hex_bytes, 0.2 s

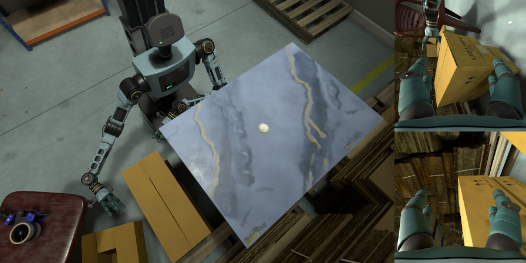R -383 1109 7, 72 10 -68, -7 99 8, 112, tips 19 -66 131, 19 66 131, -19 66 131, -19 -66 131. L -195 1106 408, -54 43 -72, 8 88 47, 112, tips 19 66 131, 19 -66 131, -19 -66 131, -19 66 131. Camera 1573, 3 93 37, 100 -3 0

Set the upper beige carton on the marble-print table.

8008BE8088008008000008008008008008008008008008008008008007D78B0856800800800000800800800800800800800800800800800800
